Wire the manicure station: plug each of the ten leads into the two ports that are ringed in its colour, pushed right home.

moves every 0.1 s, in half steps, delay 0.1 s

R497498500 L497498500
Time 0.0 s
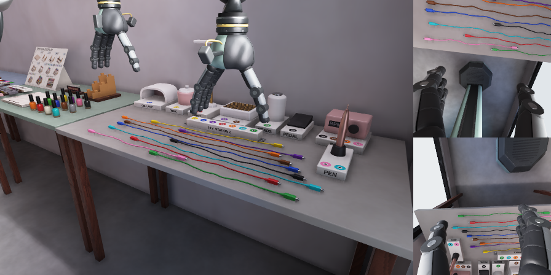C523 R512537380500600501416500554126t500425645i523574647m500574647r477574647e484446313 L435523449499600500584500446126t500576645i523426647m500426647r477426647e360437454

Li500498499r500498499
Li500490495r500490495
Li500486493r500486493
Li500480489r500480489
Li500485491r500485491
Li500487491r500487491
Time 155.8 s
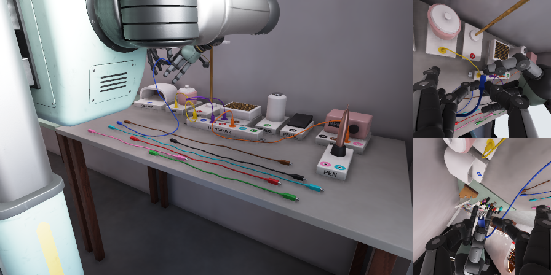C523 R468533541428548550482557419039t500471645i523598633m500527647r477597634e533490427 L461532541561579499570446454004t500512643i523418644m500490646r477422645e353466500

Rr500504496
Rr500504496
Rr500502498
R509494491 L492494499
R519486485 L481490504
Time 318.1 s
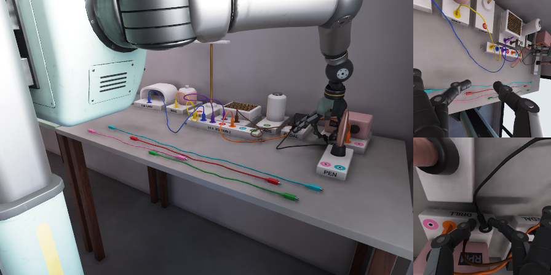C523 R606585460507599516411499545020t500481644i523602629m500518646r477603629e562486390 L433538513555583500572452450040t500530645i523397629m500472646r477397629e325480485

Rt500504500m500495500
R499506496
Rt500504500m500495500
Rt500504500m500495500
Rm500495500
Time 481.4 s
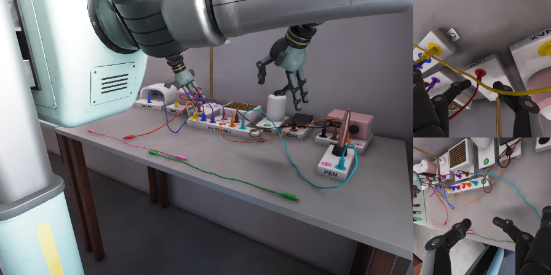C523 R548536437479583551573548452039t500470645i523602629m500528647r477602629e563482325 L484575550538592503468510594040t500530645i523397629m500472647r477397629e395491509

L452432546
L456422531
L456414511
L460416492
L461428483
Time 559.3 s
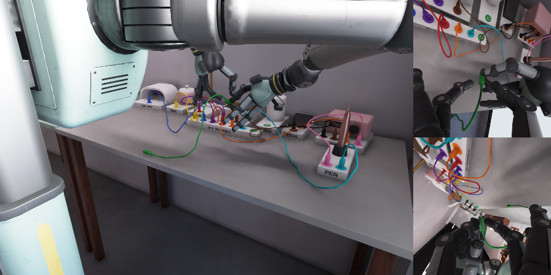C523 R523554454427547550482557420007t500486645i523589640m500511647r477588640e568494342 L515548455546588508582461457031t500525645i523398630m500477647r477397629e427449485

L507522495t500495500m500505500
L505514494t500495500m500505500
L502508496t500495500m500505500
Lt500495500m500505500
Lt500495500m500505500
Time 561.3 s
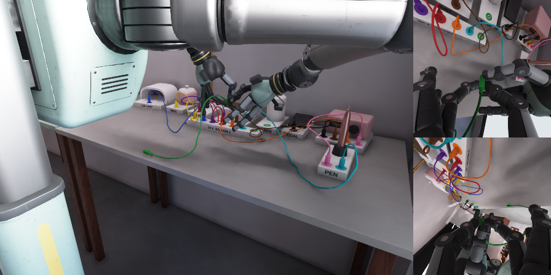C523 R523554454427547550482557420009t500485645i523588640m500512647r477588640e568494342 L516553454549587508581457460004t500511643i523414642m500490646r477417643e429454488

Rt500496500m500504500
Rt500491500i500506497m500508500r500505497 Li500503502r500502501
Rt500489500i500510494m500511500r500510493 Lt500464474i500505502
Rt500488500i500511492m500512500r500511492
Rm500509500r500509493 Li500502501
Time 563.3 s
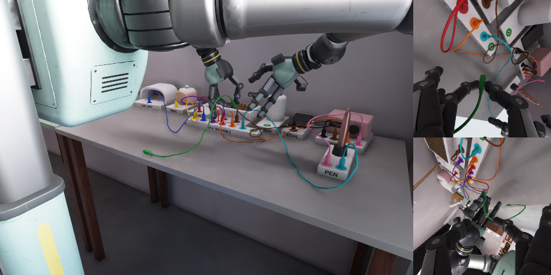C523 R539539451431552551489562422039t500470645i523602629m500528647r477602629e567488338 L524558465545589502588456520004t500511643i523422645m500490646r477421645e428464493

R519478465527474427500 L549528532462436505500
R520488459526468418500 L547534533461434508500
R518496460520468420500 L547536536463436506500t500463473
R516500467515472431500 L545540537464436508500
R510500473508476445500 L537540535465436510500
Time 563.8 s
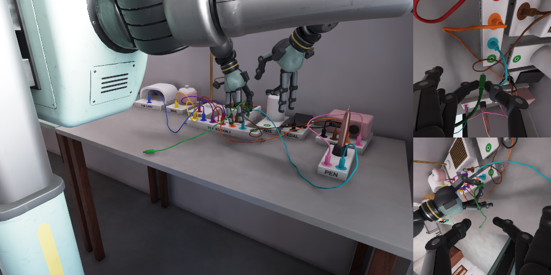C523 R545536442464578552552563442040t500470645i523602629m500528647r477602629e564483330 L538568474540592495558479578004t500511643i523422645m500490646r477421645e437479491

R507500478505482462500 L526536530471444508500
R504500485503488476500 L518532526477456506500
R501500492501494487500 L511522519483470504500
R499498496 L505516514490480502500
L501510509
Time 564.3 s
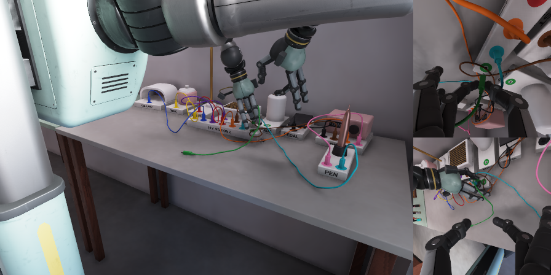C523 R548536437480583551573548452040t500470645i523602629m500528647r477602629e563483326 L545577482536593490520503598004t500511643i523422645m500490646r477421645e446492484

L500504503
hold
L496498501500500500500
hold
L497498500
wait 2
L496500501
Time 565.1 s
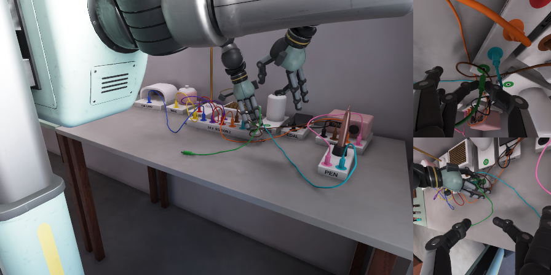C523 R548536437479583551573548452040t500470645i523602629m500528647r477602629e563483326 L545578482536593490519503598004t500511643i523422645m500490646r477421645e446493484

L495506506491504504500
L495512511482508505500
L496512508
L495512503496502501500
L496508501
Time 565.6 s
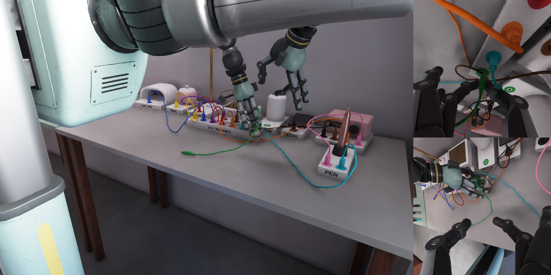C523 R548536437479583551573548451040t500470645i523602629m500528647r477602629e563483326 L544581484533592481522512597004t500511643i523422645m500490646r477421645e449495481

L498502497
L503498490
L507498485
L510498483
L511498485
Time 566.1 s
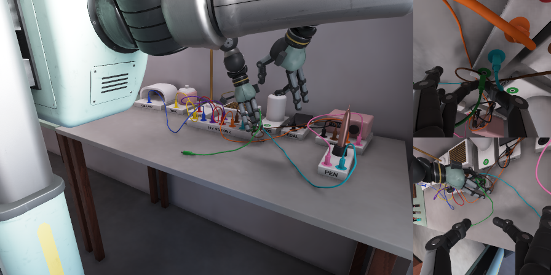C523 R548536437479583551573548452040t500470645i523602629m500528647r477602629e563483326 L546582482533592481522512597004t500511643i523422645m500490646r477421645e450496479

L510498483
L509498484
L501496492
L494494502
L486490512
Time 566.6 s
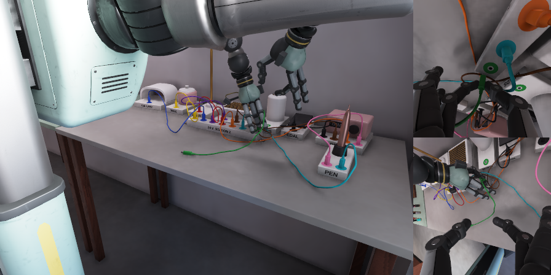C523 R548536437479583551573548452040t500470645i523602629m500528647r477602629e563483326 L549582479533592481522512597004t500511643i523422645m500490646r477421645e454496475

L480486517
L481488515
L485492510
L491494504
L494496502
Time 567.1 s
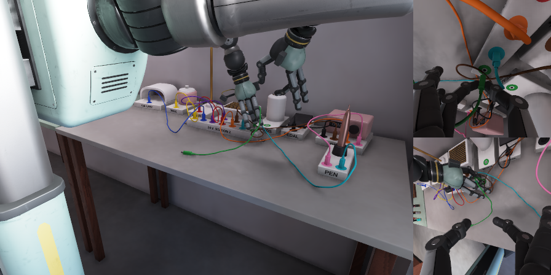C523 R548536437479583551573548452040t500470645i523602629m500528647r477602629e563483326 L546579483533592481522512597004t500511643i523422645m500490646r477421645e450494480

hold
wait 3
L494498499
hold
hold
hold
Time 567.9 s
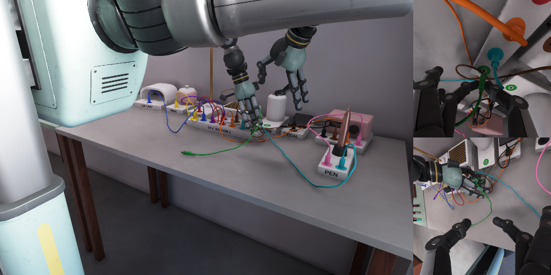C523 R548536437479583551573548452040t500470645i523602629m500528647r477602629e563483326 L545579483533592481522512597004t500511643i523422645m500490646r477421645e450494480

L494504499
L493512497
L497510495
L501504494
L506500491
L510498486
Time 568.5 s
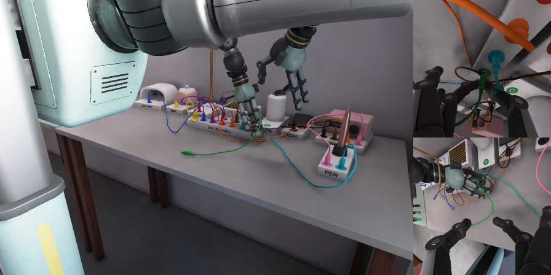C523 R548536437479583551573548452040t500470645i523602629m500528647r477602629e563483326 L545581482533592481522512597004t500511643i523422645m500490646r477421645e450496479

L515498480
L517498479
L515498480
L511496485
L506498488
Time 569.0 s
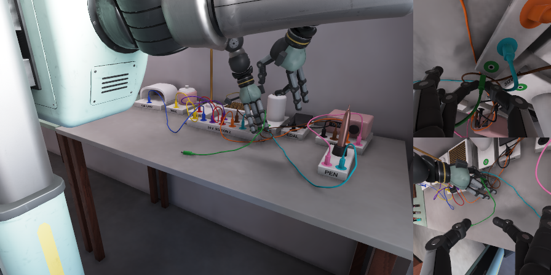C523 R548536437479583551573548452040t500470645i523602629m500528647r477602629e563483326 L551582477533592481522512597004t500511643i523422645m500490646r477421645e456496472

hold
L494494502
L487490506
L477486516
L468488525
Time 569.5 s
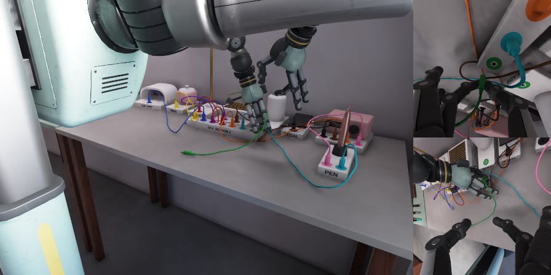C523 R548536437479583551573548452040t500470645i523602629m500528647r477602629e563483326 L550581478533592481522512597004t500511643i523422645m500490646r477421645e454495475

L468490525
L474494518
L484496509
hold
hold
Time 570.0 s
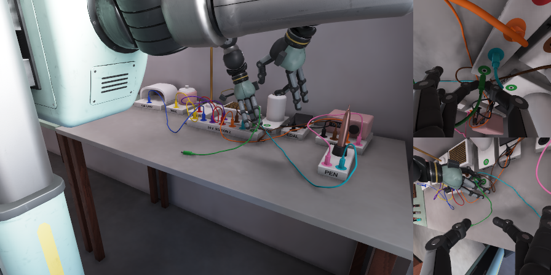C523 R548536437479583551573548452040t500470645i523602629m500528647r477602629e563483326 L545579483533592481522512597004t500511643i523422645m500490646r477421645e449494480

hold
hold
L499504498
L499508498
L498510497
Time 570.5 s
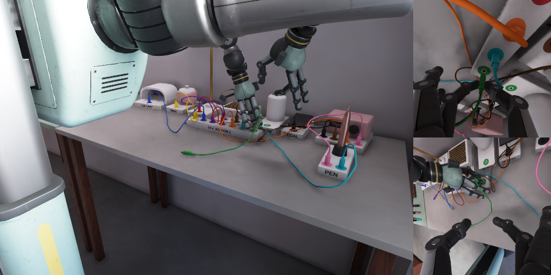C523 R548536437479583551573548452040t500470645i523602629m500528647r477602629e563483326 L545580483533592481522512597004t500511643i523422645m500490646r477421645e450495480

L497508500
L496510498
L496510498
L494512499
L494518499
